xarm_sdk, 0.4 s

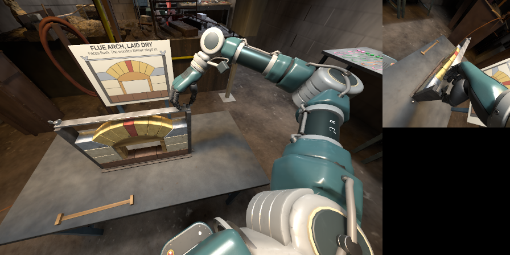R 488 -214 362, 1 0 -100, 14 99 0, 36, tips 8 21 124, 21 72 125, 4 73 125, -13 72 122, -27 74 109. Base. Camera 123 -43 682, 58 -32 -75, -48 -88 0
arm.set_servo_cartesian([488.2, -213.7, 361.7, 179.9, 0.4, 171.9])
arm.set_gripper_position(319)
arm.move_thumb(7.7, 21.3, 123.5)
arm.move_index(21.1, 72.1, 125.2)
arm.move_middle(3.9, 72.5, 125.4)
arm.move_ring(-12.9, 72.4, 121.9)
arm.move_little(-27.3, 74.4, 109.3)
base.move(0.0, 0.0, 0.0)

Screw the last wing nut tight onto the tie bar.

arm.set_servo_cartesian([474.1, -205.3, 360.6, 179.9, 0.0, 175.7])
arm.set_gripper_position(351)
arm.move_thumb(18.1, 18.3, 125.1)
arm.move_index(21.1, 72.3, 125.0)
arm.move_middle(3.9, 73.1, 124.7)
arm.move_ring(-12.8, 72.6, 121.9)
arm.move_little(-27.3, 74.6, 109.3)
